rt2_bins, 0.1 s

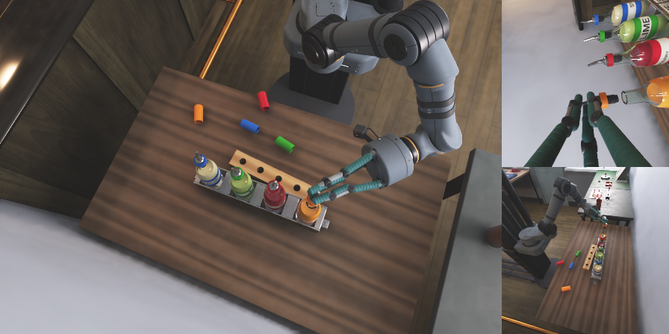R 609 154 285, 73 -69 1, -37 -40 -84, 12. Camera 784 140 984, -25 -19 -95, -38 92 -8

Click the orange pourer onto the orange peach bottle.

0 129 128 126 128 128 128 255
